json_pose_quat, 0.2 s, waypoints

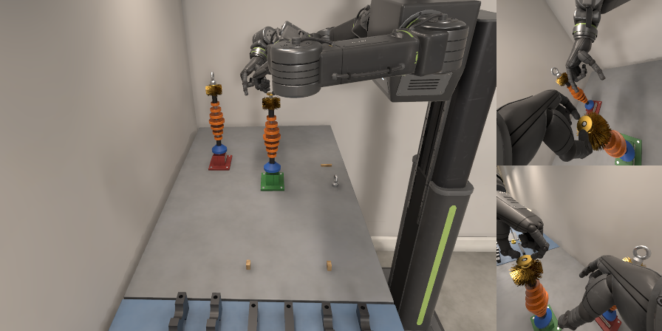R 462 -175 300, -29 50 -82, 87 50 0, 47, tips 13 -1 105, 12 79 106, 6 36 62, -8 34 55, -18 33 50. L 419 -68 319, -4 -6 -100, -76 65 0, 12, tips 14 -22 91, 14 -55 92, 6 -37 56, -8 -35 50, -18 -34 46. Base. Camera 412 975 663, 7 -87 -49, -100 -5 -4
{"right": {"position": [0.462, -0.175, 0.300], "rotation": [0.261, -0.479, -0.824, -0.151], "gripper": 0.047, "thumb": [0.013, -0.001, 0.105], "index": [0.012, 0.079, 0.106], "middle": [0.006, 0.036, 0.062], "ring": [-0.008, 0.034, 0.055], "little": [-0.018, 0.033, 0.050]}, "left": {"position": [0.419, -0.068, 0.319], "rotation": [0.032, 0.420, -0.907, 0.016], "gripper": 0.012, "thumb": [0.014, -0.022, 0.091], "index": [0.014, -0.055, 0.092], "middle": [0.006, -0.037, 0.056], "ring": [-0.008, -0.035, 0.050], "little": [-0.018, -0.034, 0.046]}, "base": [0.000, 0.000, 0.000]}

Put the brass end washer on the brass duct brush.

{"right": {"position": [0.462, -0.175, 0.301], "rotation": [0.263, -0.478, -0.825, -0.148], "index": [0.013, 0.080, 0.106], "middle": [0.006, 0.037, 0.062], "ring": [-0.009, 0.034, 0.056], "little": [-0.018, 0.033, 0.049]}, "left": {"position": [0.419, -0.068, 0.318], "rotation": [0.031, 0.420, -0.907, 0.015], "gripper": 0.008, "thumb": [0.014, -0.024, 0.089], "index": [0.015, -0.050, 0.090], "ring": [-0.008, -0.035, 0.049], "little": [-0.018, -0.034, 0.045]}, "base": [0.000, 0.001, 0.000]}
